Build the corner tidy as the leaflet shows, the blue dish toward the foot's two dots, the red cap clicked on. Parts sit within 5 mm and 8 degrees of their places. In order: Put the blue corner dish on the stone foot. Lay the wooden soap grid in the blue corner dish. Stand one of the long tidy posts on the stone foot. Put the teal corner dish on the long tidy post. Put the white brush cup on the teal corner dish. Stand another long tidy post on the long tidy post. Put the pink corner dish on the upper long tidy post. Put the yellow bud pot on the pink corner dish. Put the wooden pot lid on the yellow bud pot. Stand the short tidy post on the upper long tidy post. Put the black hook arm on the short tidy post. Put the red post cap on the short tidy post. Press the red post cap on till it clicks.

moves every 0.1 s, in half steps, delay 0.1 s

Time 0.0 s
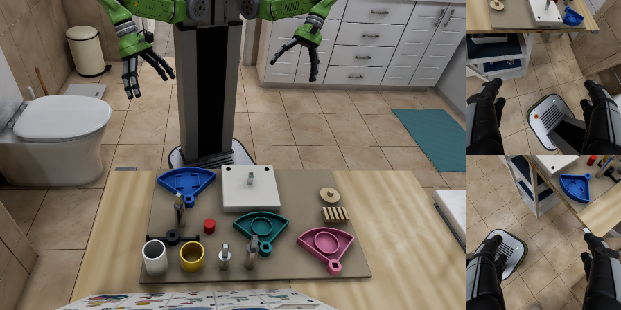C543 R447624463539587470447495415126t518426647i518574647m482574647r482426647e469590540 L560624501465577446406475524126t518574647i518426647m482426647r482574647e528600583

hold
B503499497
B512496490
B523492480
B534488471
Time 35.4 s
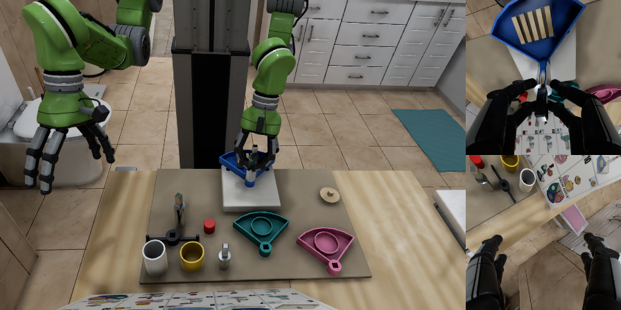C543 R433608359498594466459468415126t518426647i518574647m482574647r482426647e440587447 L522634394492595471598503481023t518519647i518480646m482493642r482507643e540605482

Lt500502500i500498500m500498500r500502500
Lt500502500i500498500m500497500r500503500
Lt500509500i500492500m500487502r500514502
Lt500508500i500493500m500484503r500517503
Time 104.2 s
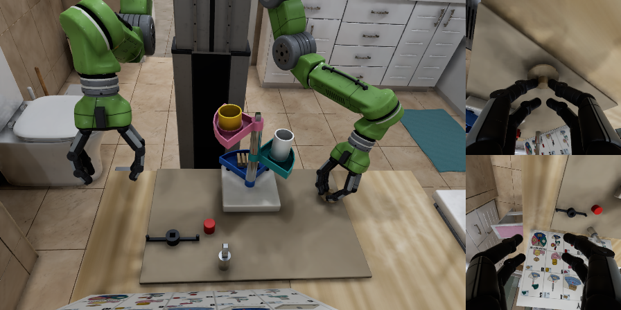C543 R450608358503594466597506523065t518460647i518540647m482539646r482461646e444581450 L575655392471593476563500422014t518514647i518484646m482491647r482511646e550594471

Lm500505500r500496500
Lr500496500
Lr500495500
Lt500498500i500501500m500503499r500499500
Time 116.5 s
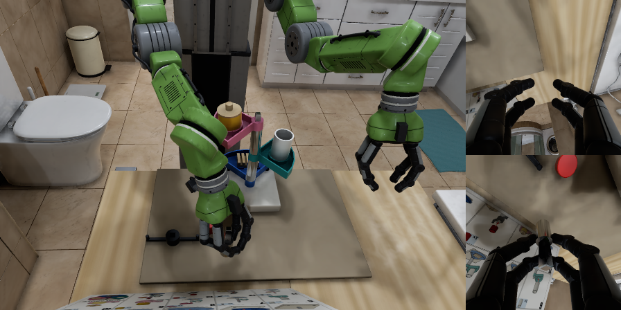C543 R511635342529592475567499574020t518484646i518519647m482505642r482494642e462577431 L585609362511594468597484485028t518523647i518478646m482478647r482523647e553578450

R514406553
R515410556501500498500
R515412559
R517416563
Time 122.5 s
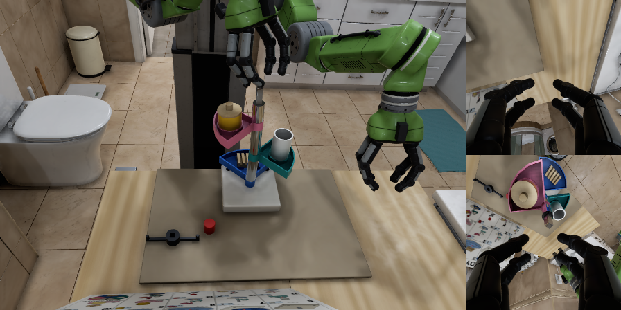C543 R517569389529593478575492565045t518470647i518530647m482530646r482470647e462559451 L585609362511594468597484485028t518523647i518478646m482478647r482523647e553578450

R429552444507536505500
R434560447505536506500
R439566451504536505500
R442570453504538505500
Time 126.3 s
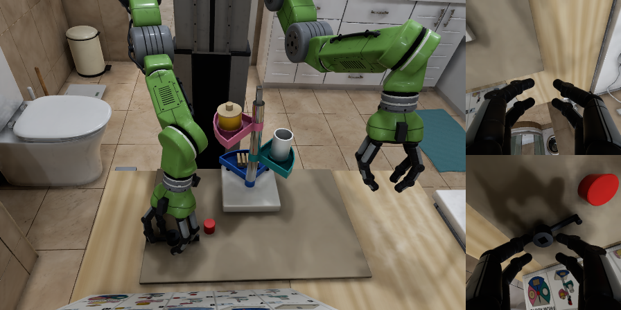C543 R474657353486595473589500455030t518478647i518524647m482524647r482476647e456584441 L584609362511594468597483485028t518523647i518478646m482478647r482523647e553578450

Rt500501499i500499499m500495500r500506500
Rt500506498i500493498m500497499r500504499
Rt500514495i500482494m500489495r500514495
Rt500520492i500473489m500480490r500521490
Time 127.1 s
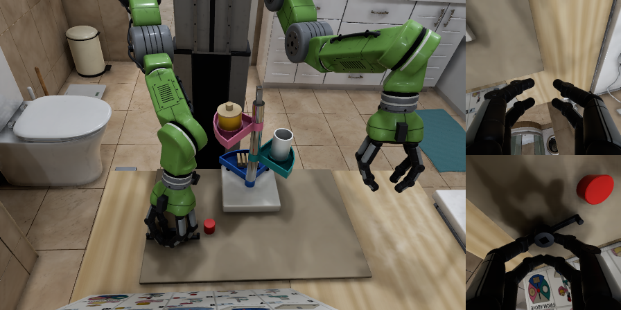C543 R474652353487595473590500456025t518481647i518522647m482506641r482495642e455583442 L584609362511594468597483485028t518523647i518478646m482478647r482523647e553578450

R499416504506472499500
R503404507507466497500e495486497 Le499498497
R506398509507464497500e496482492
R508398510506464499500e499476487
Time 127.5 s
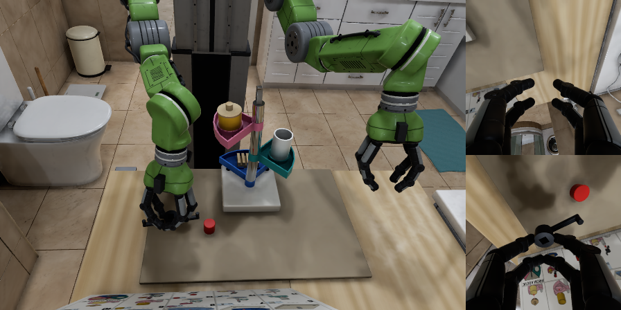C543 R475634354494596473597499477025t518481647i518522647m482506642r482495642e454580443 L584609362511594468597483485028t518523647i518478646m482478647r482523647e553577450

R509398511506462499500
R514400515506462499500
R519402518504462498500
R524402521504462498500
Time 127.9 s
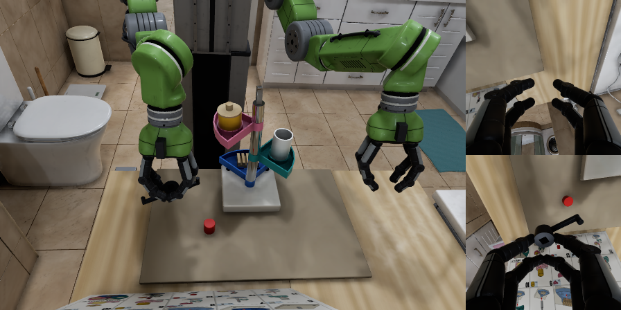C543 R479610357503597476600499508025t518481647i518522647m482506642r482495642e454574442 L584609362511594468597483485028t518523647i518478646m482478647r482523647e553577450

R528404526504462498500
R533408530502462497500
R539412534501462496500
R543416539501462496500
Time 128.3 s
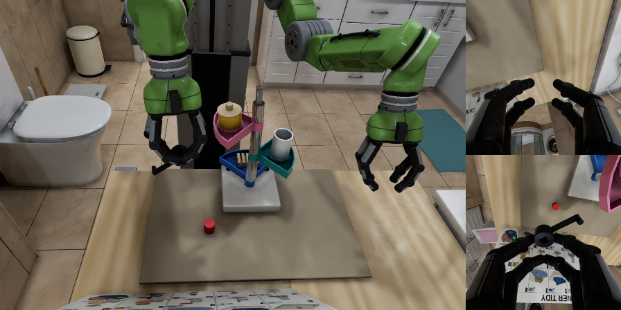C543 R485593362511597478595497532025t518481647i518522647m482506642r482495642e456565441 L584609362511594468597483485028t518523647i518478646m482478647r482523647e553577451

R550422544501462496500
R556430549499462494500
R563436553498462496500
R565446557496464495500
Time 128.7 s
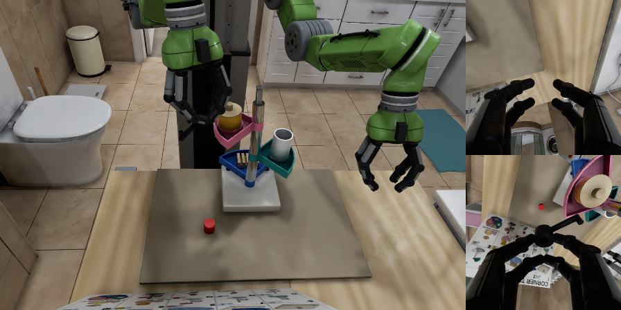C543 R496577371520596481582495557025t518481647i518522647m482506642r482495642e458557443 L584609362511594468597483485028t518523647i518478646m482478647r482523647e553577450

R570456560496464495500
R573466563496462495500
R572480564495464494500
R569492562495466494500
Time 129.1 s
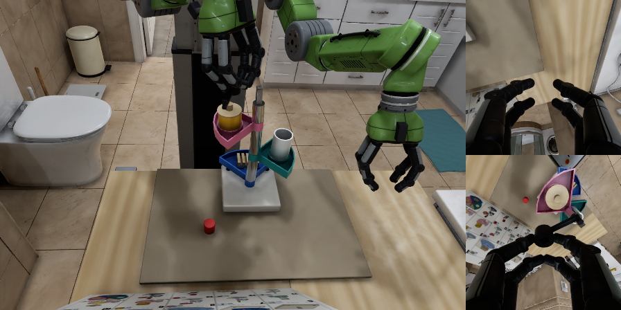C543 R512568384527595483563495577025t518481647i518522647m482506642r482495642e462554448 L585609362511594468597483485028t518523647i518478646m482478647r482523647e553577450

R559502552495470494500
R543508537496478495500
R525510524498486496500
R513510514499492497500
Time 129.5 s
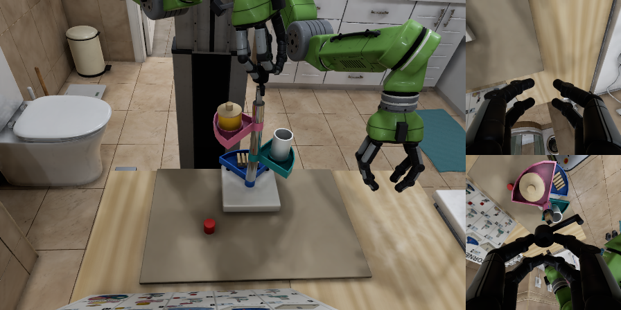C543 R524569393533593485547497588025t518481647i518522647m482506642r482495642e465557451 L585609362511594468597483485028t518523647i518478646m482478647r482523647e553577450

R503508507499496497500
hold
hold
hold
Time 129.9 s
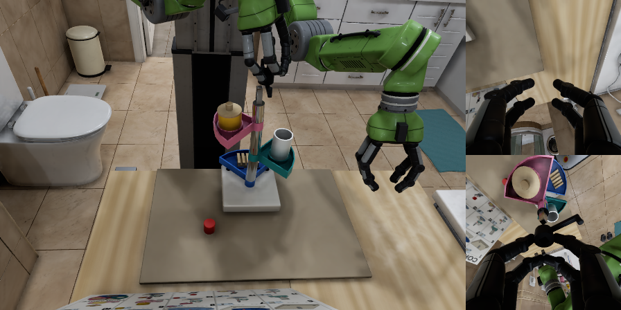C543 R525570394535593486545497589025t518481647i518522647m482506642r482495642e464559451 L585609362511594468597483485028t518523647i518478646m482478647r482523647e553577450

hold
R489504505502498501500
R483510508502496501500
R484512509
R490510508501498498500
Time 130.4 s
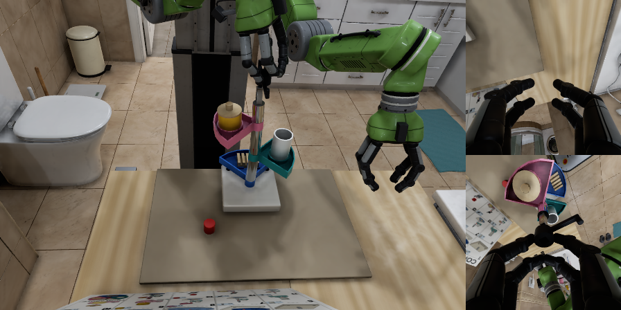C543 R523572395535593487543496590025t518481647i518522647m482506642r482495642e463560452 L585609362511594468597484485028t518523647i518478646m482478647r482523647e553577450

R495508504
R499508502500498500500
R499508502
R499510502
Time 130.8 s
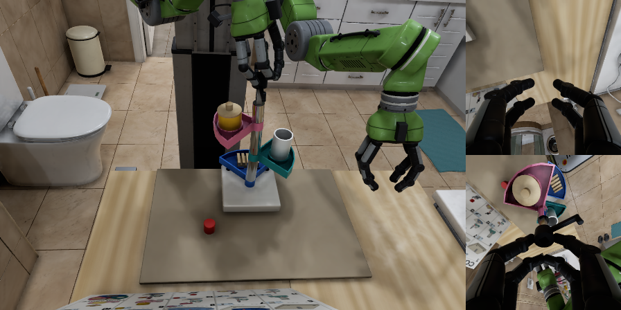C543 R523574395535593488542496591025t518481647i518522647m482506642r482495642e462561453 L585609362511594468597483485028t518523647i518478646m482478647r482523647e553577450

R499516502
R499524504
R499532504
R501532503
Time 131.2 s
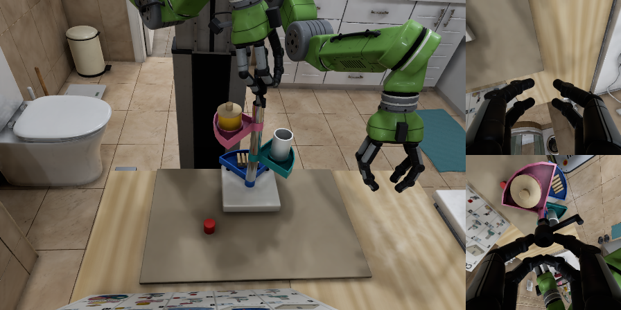C543 R523578396535593488542496591025t518481647i518522647m482506642r482495642e462565453 L585609362511594468597484485028t518523647i518478646m482478647r482523647e553577450

R501528503
R499520502
hold
R498502503
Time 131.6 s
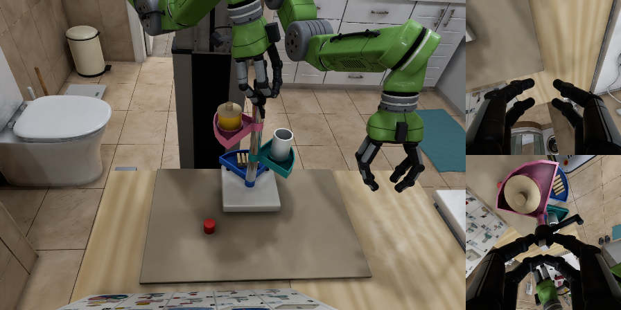C543 R524584396535593488542496591025t518481647i518522647m482506642r482495642e461568454 L585609362511594468597483485028t518523647i518478646m482478647r482523647e553577450

R498500503
hold
Rt500515495i500476491m500491496r500509496
Rt500505499i500491498m500497499r500503499
Rt500499500i500501500m500501500r500499500
Rt500499500m500501500r500499500
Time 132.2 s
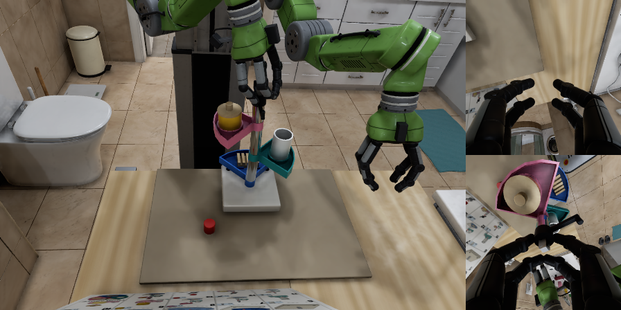C543 R524584396535593488542496591028t518479647i518523647m482507642r482493643e461568454 L585609362511594468597483485028t518523647i518478646m482478647r482523647e553577450

Rt500499500i500502500m500502500r500498500
Rt500498500i500502500m500502500r500498500
Rt500495499i500505499m500508501r500492501
Rt500489499i500509499m500517503r500482503
Rt500492499i500506499m500518503r500482503
Rt500496500i500502500m500515503r500485503
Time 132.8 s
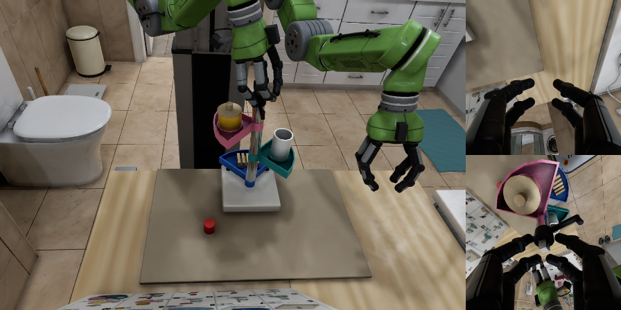C543 R524584396535593488542496591045t518470646i518531647m482521645r482479645e461568454 L585609362511594468597483485028t518523647i518478646m482478647r482523647e553577450

hold
Rr500496501
Rm500502500r500498500
hold
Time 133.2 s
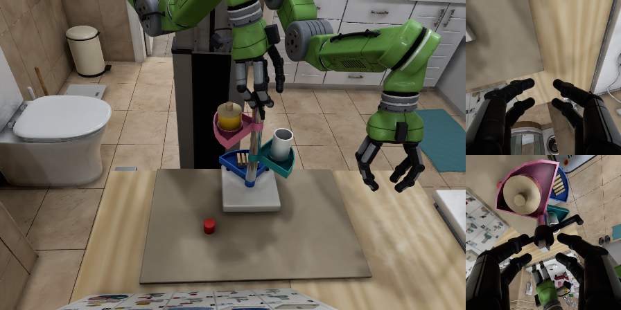C543 R524584396535593488542496591044t518470646i518530647m482529646r482471646e461568454 L585609362511594468597483485028t518523647i518478646m482478647r482523647e553577450

Rm500501500r500499500
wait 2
R499476502
R497452501
R492428494
R482422480
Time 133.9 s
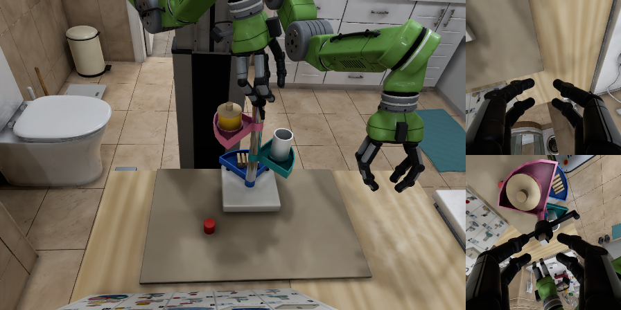C543 R523578395535593488542496591044t518470646i518530647m482529646r482471646e462562452 L585609362511594468597483485028t518523647i518478646m482478647r482523647e553577450

R464454453499498502500
R448498430
R444536423498498499500
R445556425498498499500
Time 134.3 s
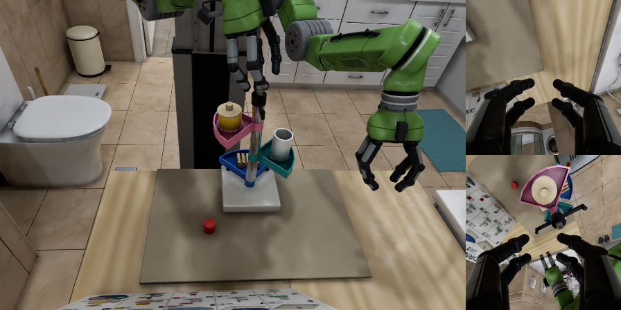C543 R516571384535593488541496591044t518470646i518530647m482529646r482471646e461558445 L585609362511594468597484485028t518523647i518478646m482478647r482523647e553577450

R449568433497498501500
R453574438
R457580446496498499500
R461586451
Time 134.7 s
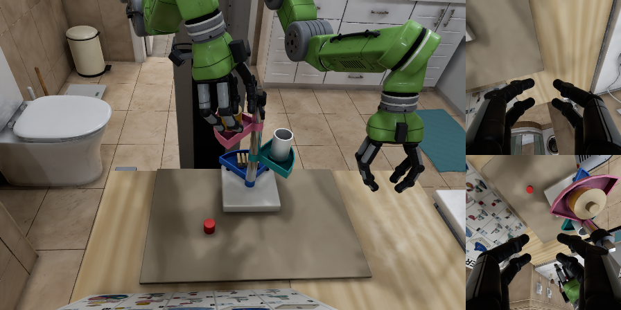C543 R504589367535593489539496592044t518470646i518530647m482529646r482471646e457566439 L584609362511594468597483485028t518523647i518478646m482478647r482523647e553577451

R465592456497498501500
R467596460496498502500
R474600467
R480602476496500499500
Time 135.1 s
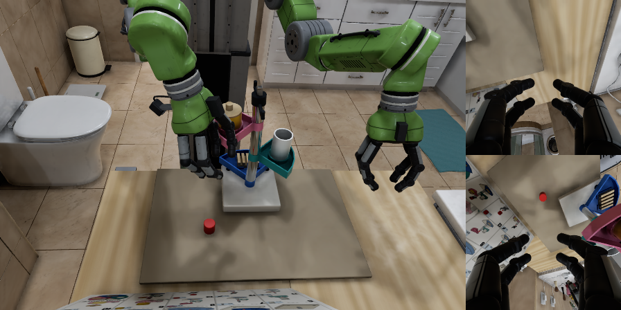C543 R498606359535593489538497593044t518470646i518530647m482529646r482471646e455574436 L584609362511594468597483485028t518523647i518478646m482478647r482523647e553577451

R485604490496498499500
R494606501
R504606515
R513600526494498501500
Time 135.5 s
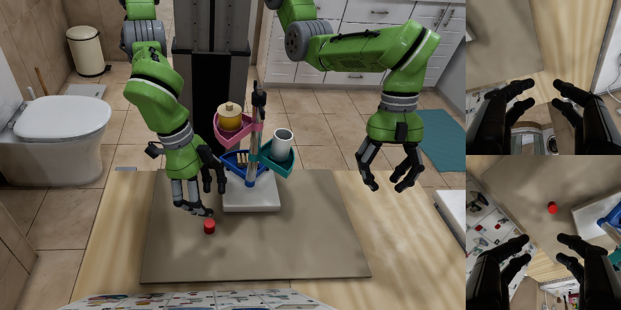C543 R496629357535593488536498593044t518470646i518530647m482529646r482470646e453581439 L584609362511594468597483485028t518523647i518478646m482478647r482523647e553577451

R516578530
R516554530
R511534522
R508520517
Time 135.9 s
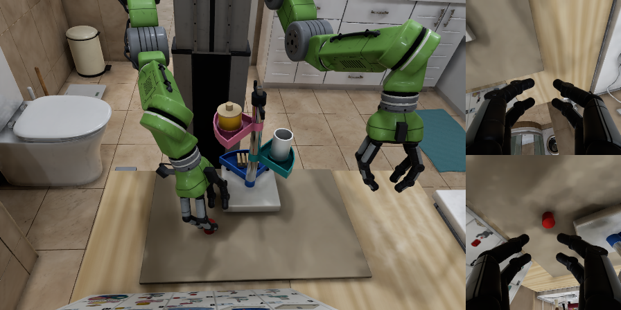C543 R499644362535593487536500593044t518470646i518530647m482529646r482471646e453586444 L584609362511594468597483485028t518523647i518478646m482478647r482523647e553577451

R503508509
hold
R499500502
hold
R499502502
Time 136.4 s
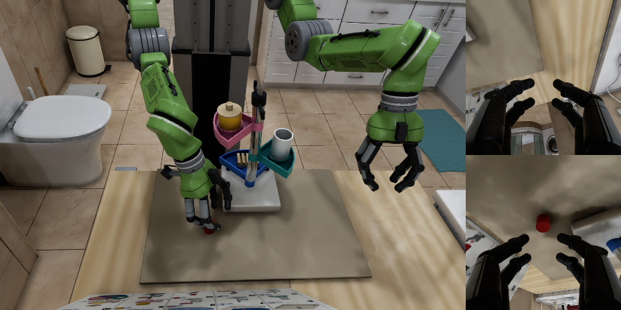C543 R500646363535593487536500593044t518470646i518530647m482529646r482471646e453587445 L584609362511594468597483485028t518523647i518478646m482478647r482523647e553577450

R499514502
R499530502
R499538502
R499534502
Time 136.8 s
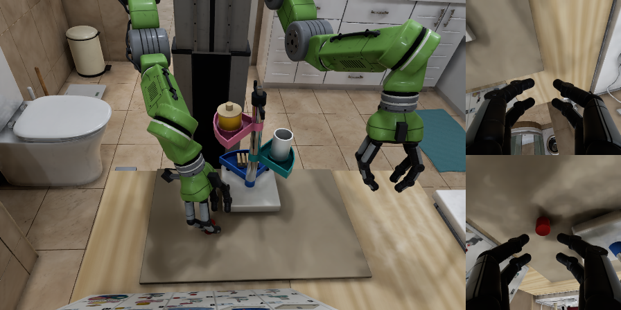C543 R500651363535593487536500593044t518470646i518530647m482529646r482471646e454587445 L584609362511594468597483485028t518523647i518478646m482478647r482523647e553577451

R499526502
R499518502
hold
R498500503
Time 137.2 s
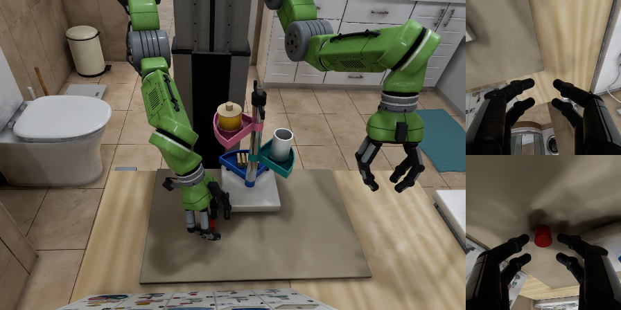C543 R500656363535593487536500593044t518470646i518530647m482529646r482470646e454588444 L584609362511594468597483485028t518523647i518478646m482478647r482523647e553577451

hold
hold
Rt500503500i500497500m500498500r500502500
Rt500508500i500491500m500492500r500508500
Rt500512500i500488500m500489500r500512500
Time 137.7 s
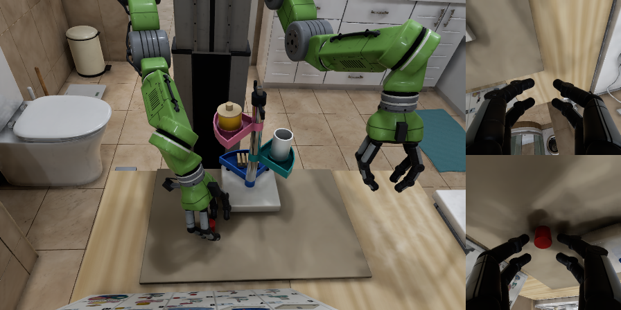C543 R500656363535593487536500593041t518471646i518529647m482529646r482471646e454588445 L584609362511594468597483485028t518523647i518478646m482478647r482523647e553577451

Rt500512500i500488500m500489500r500512500
Rt500501500i500497499m500498500r500502500
Rt500505498i500490497m500493498r500507498
Rt500510495i500483493m500487495r500513494
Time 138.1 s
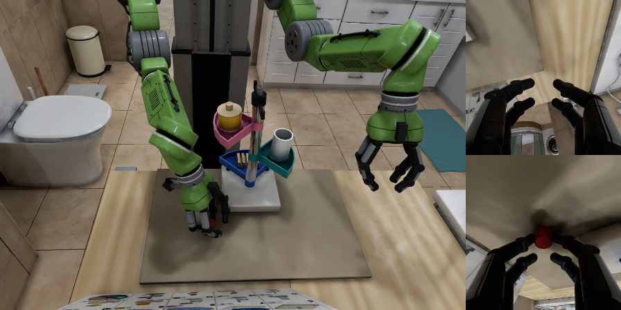C543 R500656363535593487536500593024t518480647i518520647m482519646r482481646e454588445 L584609362511594468597483485028t518523647i518478646m482478647r482523647e553577451

Rt500515494i500480492m500482493r500518492
R499496502
R498482499t500516494i500479492m500490496r500509497
R496464495501502498500m500493497
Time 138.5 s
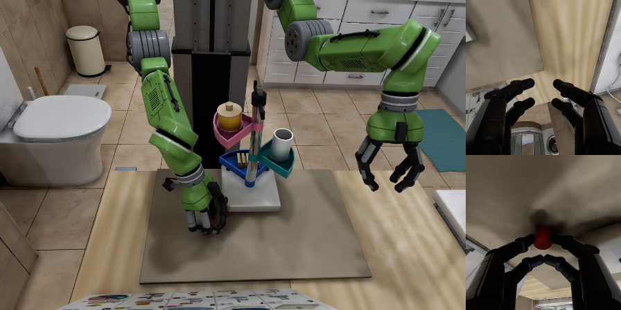C543 R500656363535593487536500593021t518481646i518518646m482506641r482494641e454588445 L584609362511594468597483485028t518523647i518478646m482478647r482523647e553577451

R487444484501508498500
R479430474500514500500
R479414471502516501500i500477491m500492497r500508497
R484400474503518499500i500477490m500491496r500508496
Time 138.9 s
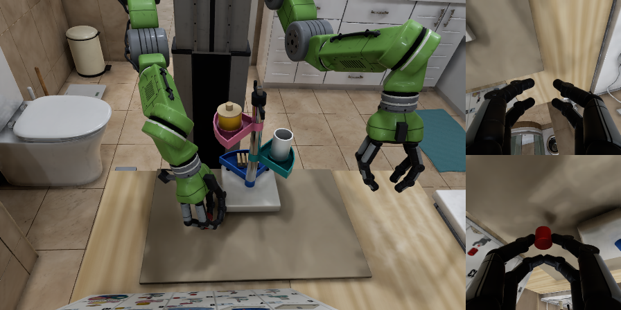C543 R497643359534593484542500591020t518482646i518519646m482506642r482494642e453584442 L584609362511594468597483485028t518523647i518478646m482478647r482523647e553577451

R492394487501520498500
R500392500501520498500t500516494
R508394513503520499500
R515394520503520499500
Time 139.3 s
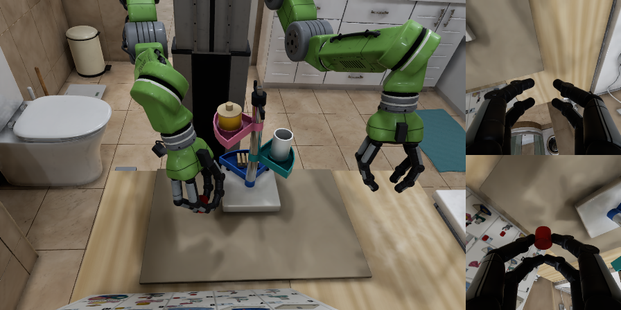C543 R497618357532593480557498582020t518482646i518518646m482506642r482495642e454579441 L584609362511594468597483485028t518523647i518478646m482478647r482523647e553577451

R523398530503520499500
R527400538503520499500
R531404543501520498500
R535408548502518497500
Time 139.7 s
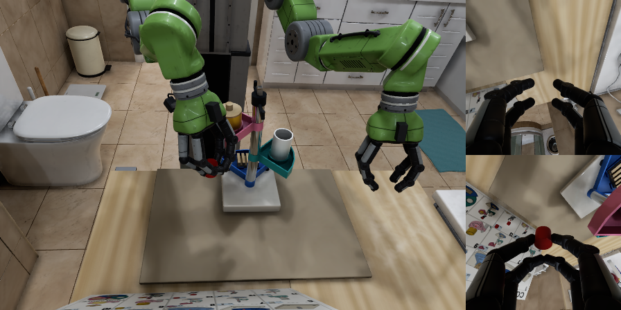C543 R501599363530592476568498574020t518482646i518518646m482506642r482495642e457573443 L584609362511594468597483485028t518523647i518478646m482478647r482523647e553577450

R537412555502518497500
R541416560502520497500
R543422564502520497500
R547428566502520497500
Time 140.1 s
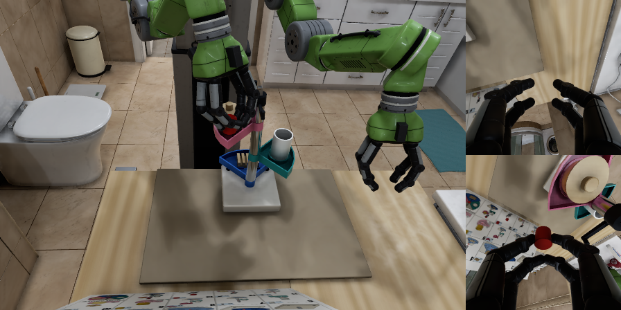C543 R509580374528592472578496563020t518482646i518518646m482506642r482495642e461565448 L584609362511594468597483485028t518523647i518478646m482478647r482523647e553577450

R547438569502518497500
R546450568502516497500
R537474555501512498500
R524498539501508498500
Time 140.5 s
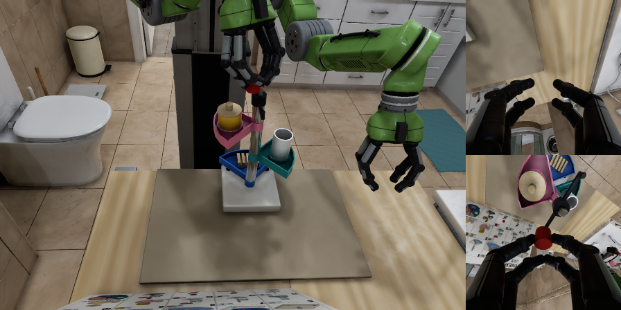C543 R520568389526591468586494551020t518482646i518518646m482506642r482495642e464559454 L585609362511594468597483485028t518523647i518478646m482478647r482523647e553577450

R512510521501506498500t500513495i500480493m500495498r500504498
R503512509t500508497i500487496m500501500r500498501e504514501 Le501498498
R499508504t500507498i500490497m500503501r500496502
Ri500489497
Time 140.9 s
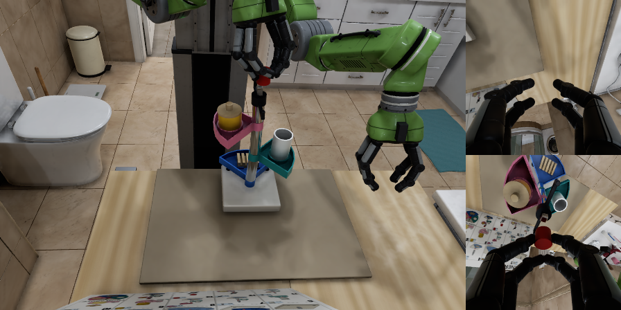C543 R522570391525591468587493548021t518482646i518519646m482508642r482493642e465561455 L584609362511594468598484485028t518523647i518478646m482478647r482523647e553577450

Le501510498
hold
hold
R493504514497500498500
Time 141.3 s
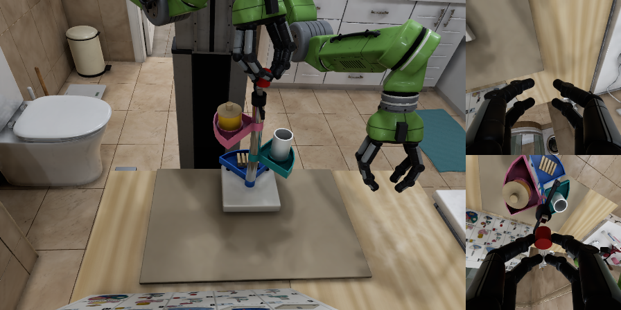C543 R522570391525591468587493549021t518481646i518519647m482509643r482491643e465561455 L585609362511594468597483485028t518523647i518478646m482478647r482523647e553577450

R489508524491500496500
R490508522
R494508515496500499500
R497508508
